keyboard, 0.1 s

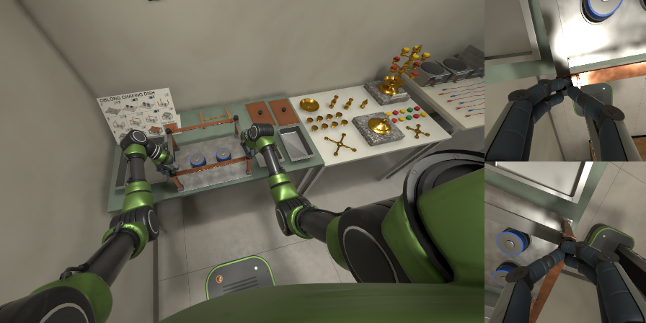R 34 809 556, 1 100 -1, 68 -1 -73, 0, tips 0 -9 143, 12 3 143, -12 5 143. L -347 806 451, -2 100 0, 100 1 -2, 4, tips 0 12 146, 12 -9 146, -12 -8 146. Base. Camera 1026, 0 85 53, 100 0 0

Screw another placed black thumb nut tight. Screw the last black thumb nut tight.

R> q10 L> r1 w1 q10
